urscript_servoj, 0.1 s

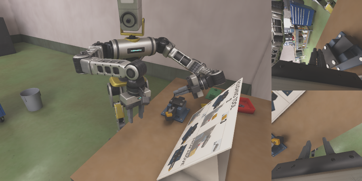R joints 95 26 -86 63 -89 97 -157, 564 -176 115, 0 1 -100, 24 -97 -1, 40. L joints 59 32 -46 74 -60 97 7, 454 92 115, -39 -79 -47, 33 35 -88, 4. Torso joints 358. Base. Camera 1029 -357 524, -81 31 -49, 36 93 1
servoj([1.6519, 0.4479, -1.4977, 1.0948, -1.5491, 1.6983, -2.7316]) # right
rq_move(163) # right
servoj([1.0379, 0.5660, -0.7956, 1.2957, -1.0446, 1.6920, 0.1187]) # left
rq_move(246) # left
set_torso([0.358])
set_base([0.000, 0.000, 0.0000])

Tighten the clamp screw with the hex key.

servoj([1.6513, 0.4467, -1.4979, 1.0916, -1.5490, 1.6980, -2.7336]) # right
servoj([1.0034, 0.6141, -0.7808, 1.3967, -1.0698, 1.5971, 0.1910]) # left
rq_move(255) # left
